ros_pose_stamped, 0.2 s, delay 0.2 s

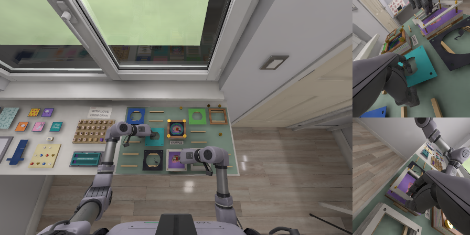R 235 -55 63, 0 2 -100, -3 100 2, 9, tips 15 34 124, 21 58 125, 5 58 125, -12 42 56, -28 40 50. L 390 194 15, 0 1 -100, -19 98 1, 22, tips 15 -20 108, 23 -72 110, 5 -43 74, -11 -40 66, -27 -38 60. Base. Head 0 69. Camera 216 0 814, 36 0 -93, 0 -100 0
right_pose: {position: {x: 0.2347, y: -0.0554, z: 0.0629}, orientation: {x: 0.013, y: -1.000, z: -0.011, w: 0.002}}
right_gripper: {position: 0.0090}
right_thumb: {thumb_x: 0.0147, thumb_y: 0.0341, thumb_z: 0.1245}
right_index: {index_x: 0.0214, index_y: 0.0583, index_z: 0.1254}
right_middle: {middle_x: 0.0050, middle_y: 0.0579, middle_z: 0.1254}
right_ring: {ring_x: -0.0117, ring_y: 0.0425, ring_z: 0.0557}
right_little: {little_x: -0.0278, little_y: 0.0401, little_z: 0.0504}
left_pose: {position: {x: 0.3905, y: 0.1940, z: 0.0154}, orientation: {x: -0.097, y: 0.995, z: 0.003, w: 0.001}}
left_gripper: {position: 0.0224}
left_thumb: {thumb_x: 0.0153, thumb_y: -0.0203, thumb_z: 0.1081}
left_index: {index_x: 0.0232, index_y: -0.0719, index_z: 0.1099}
left_middle: {middle_x: 0.0050, middle_y: -0.0434, middle_z: 0.0738}
left_ring: {ring_x: -0.0113, ring_y: -0.0401, ring_z: 0.0660}
left_little: {little_x: -0.0271, little_y: -0.0377, little_z: 0.0596}
base: {forward: 0.0000, left: 0.0000, turn_left: 0.000}
head: {pan: 0.002, tilt: 1.198}

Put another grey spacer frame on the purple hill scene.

right_pose: {position: {x: 0.2348, y: -0.0553, z: 0.0480}, orientation: {x: 0.013, y: -1.000, z: -0.011, w: 0.002}}
right_gripper: {position: 0.0000}
right_thumb: {thumb_x: 0.0177, thumb_y: 0.0501, thumb_z: 0.1195}
right_index: {index_x: 0.0204, index_y: 0.0498, index_z: 0.1226}
right_middle: {middle_x: 0.0050, middle_y: 0.0504, middle_z: 0.1219}
right_ring: {ring_x: -0.0116, ring_y: 0.0425, ring_z: 0.0556}
right_little: {little_x: -0.0273, little_y: 0.0394, little_z: 0.0509}
left_pose: {position: {x: 0.3904, y: 0.1941, z: 0.0155}, orientation: {x: -0.097, y: 0.995, z: 0.003, w: 0.001}}
left_gripper: {position: 0.0229}
left_thumb: {thumb_x: 0.0153, thumb_y: -0.0204, thumb_z: 0.1081}
left_index: {index_x: 0.0226, index_y: -0.0720, index_z: 0.1099}
left_middle: {middle_x: 0.0050, middle_y: -0.0434, middle_z: 0.0739}
left_ring: {ring_x: -0.0115, ring_y: -0.0400, ring_z: 0.0655}
left_little: {little_x: -0.0273, little_y: -0.0376, little_z: 0.0589}
base: {forward: -0.0001, left: 0.0002, turn_left: 0.000}
head: {pan: -0.001, tilt: 1.198}
